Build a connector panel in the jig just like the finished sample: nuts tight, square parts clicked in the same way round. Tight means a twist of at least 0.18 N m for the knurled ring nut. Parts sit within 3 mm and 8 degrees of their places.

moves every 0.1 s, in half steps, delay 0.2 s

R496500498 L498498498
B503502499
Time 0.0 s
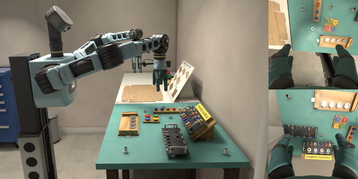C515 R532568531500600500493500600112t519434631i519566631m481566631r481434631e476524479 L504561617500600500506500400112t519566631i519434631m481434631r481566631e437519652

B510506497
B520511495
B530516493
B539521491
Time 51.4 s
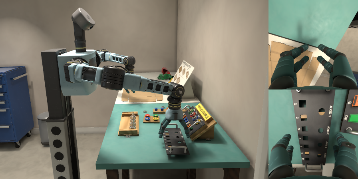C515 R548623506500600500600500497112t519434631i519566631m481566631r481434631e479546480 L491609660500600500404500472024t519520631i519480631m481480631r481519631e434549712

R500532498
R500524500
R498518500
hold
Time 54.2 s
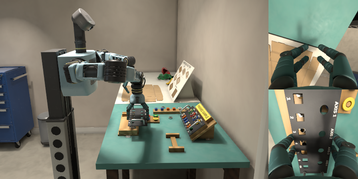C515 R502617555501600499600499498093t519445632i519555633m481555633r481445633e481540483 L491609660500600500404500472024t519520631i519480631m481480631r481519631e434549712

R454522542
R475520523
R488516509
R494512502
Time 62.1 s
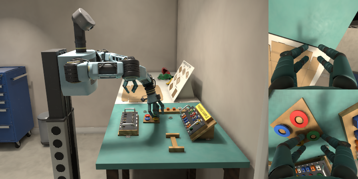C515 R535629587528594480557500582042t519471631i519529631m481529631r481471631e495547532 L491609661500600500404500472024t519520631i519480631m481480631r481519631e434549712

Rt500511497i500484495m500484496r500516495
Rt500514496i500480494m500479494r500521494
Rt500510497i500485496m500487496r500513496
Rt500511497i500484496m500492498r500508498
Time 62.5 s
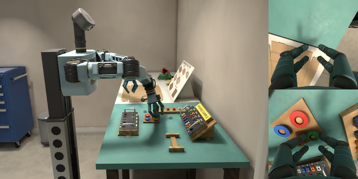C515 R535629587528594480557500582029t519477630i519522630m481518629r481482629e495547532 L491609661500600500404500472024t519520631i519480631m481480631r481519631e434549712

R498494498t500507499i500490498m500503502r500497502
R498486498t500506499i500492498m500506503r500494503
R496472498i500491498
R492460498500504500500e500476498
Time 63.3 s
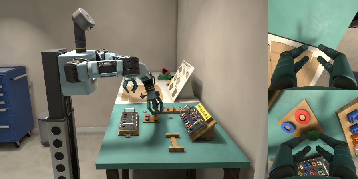C515 R534622587527594480560500580029t519477631i519523631m481514629r481486629e495544531 L491609661500600500404500472024t519520631i519480631m481480631r481519631e434549712

R375472465500576500500t500509498i500485495m500495498r500505498e499482484
R364486460498584500500t500510497i500483494m500494497r500506497e499488484
R369496463498580502500t500511497i500482494m500494497r500506497e499494486
R385502469498570502500t500513496i500480492m500494497r500506497
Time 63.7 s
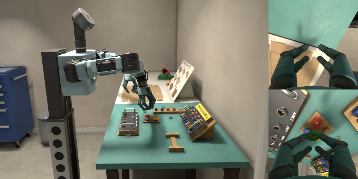C515 R518616582520594473583499556028t519477631i519522631m481511628r481489628e495538527 L491609660500600500404500472024t519520631i519480631m481480631r481519631e434549712

R415508476498552502500
R445510484498534502500i500480493m500497499
R470512491500518502500i500481493r500502499
R484512495t500508498i500487496m500503502r500497502
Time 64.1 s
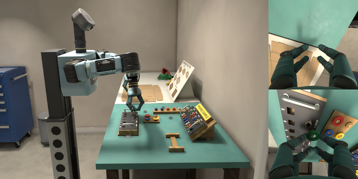C515 R501616578509594467597499523027t519478631i519521630m481507626r481494626e495538524 L491609661500600500404500472024t519520631i519480631m481480631r481519631e434549712

R492510498t500505499i500492498m500508503r500492503
R496508498
hold
hold
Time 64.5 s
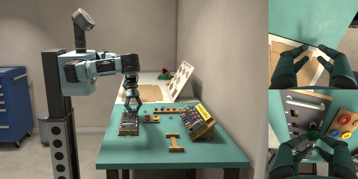C515 R498618577506594466598500518029t519477631i519522631m481511628r481490628e495539524 L491609661500600500404500472024t519520631i519480631m481480631r481519631e434549712

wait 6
R498498506
R495500516
R493502524
R493504526
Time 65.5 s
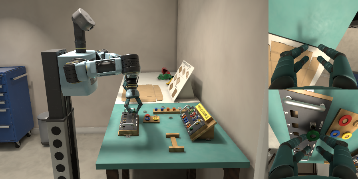C515 R498619577506594466598500517029t519477631i519522631m481515629r481486629e495539524 L491609660500600500404500472024t519520631i519480631m481480631r481519631e434549712

R495506518
R498510508
R498514500
R498518498
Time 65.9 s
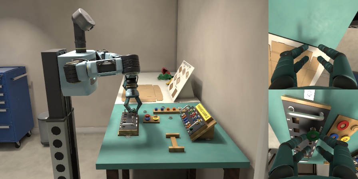C515 R497619581506594466598500517029t519477631i519522631m481515629r481486629e495541528 L491609661500600500404500472024t519520631i519480631m481480631r481519631e434549712

R498518498
R498514500
R498508500
R498504498
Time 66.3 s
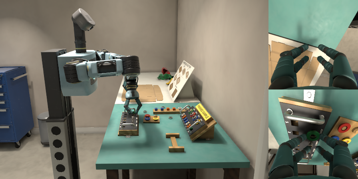C515 R497622582506594466598500517029t519477631i519522631m481515629r481486629e495542529 L491609660500600500404500472024t519520631i519480631m481480631r481519631e435549712

hold
hold
hold
Rt500504499i500493498
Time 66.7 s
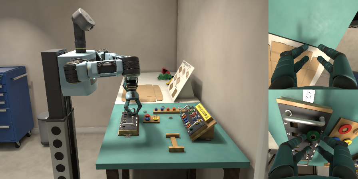C515 R497623582506594466598500517029t519477631i519522631m481515629r481486629e495543529 L491609660500600500404500472024t519520631i519480631m481480631r481519631e434549712

Rt500501500i500498500
Rt500499500i500501500m500501500r500499500
Rt500497500i500503500m500503500r500497500
Rt500496500i500504500m500505501r500495501
Rm500504500r500496500
Rt500499500i500502500m500506501r500493501
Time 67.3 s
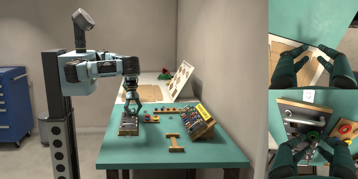C515 R497623582506594466598500517032t519475631i519524631m481516629r481485629e495543529 L491609661500600500404500472024t519520631i519480631m481480631r481519631e434549712

Rm500507501r500493501
Rt500498500i500502500m500508502r500491502
R502492500i500502500m500507501
R506484500i500502500m500505501r500495501
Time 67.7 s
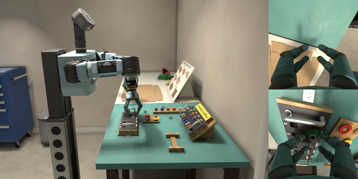C515 R497623582506594466598500517038t519473631i519527631m481522629r481479629e495543529 L491609661500600500404500472024t519520631i519480631m481480631r481519631e434549712

R522468503
R538456506
R556454510r500499500
R568464513e497484514
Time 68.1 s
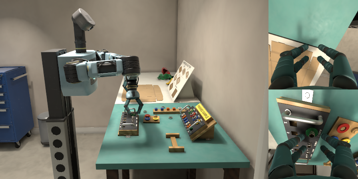C515 R499621582506594466598500517041t519471631i519528631m481528631r481472631e495542529 L491609661500600500404500472024t519520631i519480631m481480631r481519631e434549712

R571488515
R570512513
R562532511
R550542508
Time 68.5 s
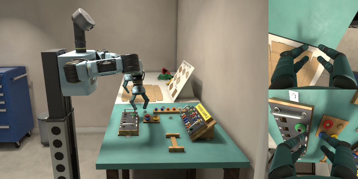C515 R509615584506594466598500517042t519471631i519529631m481528631r481471631e495540531 L491609660500600500404500472024t519520631i519480631m481480631r481519631e435549712

R538538506
R524530503
R512518501
hold
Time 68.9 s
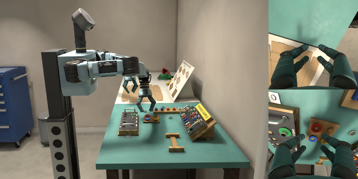C515 R518621586505594466599501517042t519471631i519529631m481529631r481471631e495544535 L491609661500600500404500472024t519520631i519480631m481480631r481519631e435549712

hold
hold
hold
R500506498
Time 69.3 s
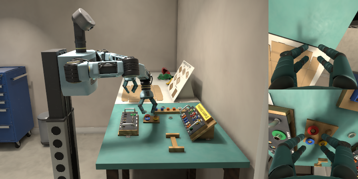C515 R520623587506594466598500517042t519471631i519529631m481529631r481471631e495546536 L491609661500600500404500472024t519520631i519480631m481480631r481519631e434549712

R500514500
R500524502
R500530502
R498528500
R498520500
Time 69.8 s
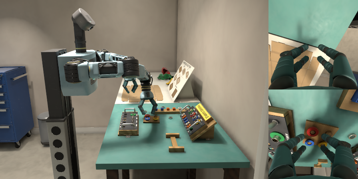C515 R520625587506594466598500518042t519471631i519529631m481529631r481471631e495547537 L491609661500600500404500472024t519520631i519480631m481480631r481519631e434549712

R498510498
hold
hold
hold
